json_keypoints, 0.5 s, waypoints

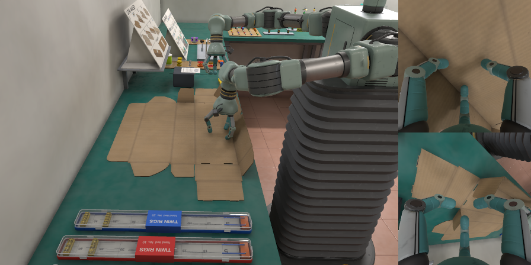R 500 -374 916, -1 34 -94, -2 94 34, 36, tips 0 -27 133, 23 13 133, -22 13 133. L 488 6 819, 10 0 -99, 99 2 10, 70, tips 0 43 145, 37 -21 145, -37 -22 146. Base. Camera 582 1081 1436, -1 -86 -50, -100 -1 2
{"right": {"points": [500.9, -415.1, 1029.0, 500.6, -400.9, 906.5, 499.3, -347.8, 925.7], "thumb": [0.0, -26.6, 132.7], "index": [22.5, 13.3, 132.9], "middle": [-22.5, 13.0, 133.1]}, "left": {"points": [475.6, 6.6, 938.4, 532.3, 7.2, 823.6, 443.0, 5.8, 814.5], "thumb": [0.0, 43.0, 145.1], "index": [37.1, -21.0, 145.5], "middle": [-37.0, -21.8, 145.5]}, "base": [0.0, 0.0, 0.000]}

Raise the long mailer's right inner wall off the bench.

{"right": {"points": [516.4, -479.3, 949.1, 516.1, -485.9, 826.0, 514.8, -429.9, 836.2], "thumb": [0.0, -26.7, 132.7], "index": [22.9, 13.6, 132.9], "middle": [-22.8, 13.3, 133.1]}, "left": {"points": [473.0, 6.9, 926.4, 533.6, 8.3, 812.2, 437.7, 6.1, 802.0], "index": [37.9, -32.1, 146.4], "middle": [-41.0, -22.8, 146.5]}, "base": [0.0, 0.1, 0.000]}
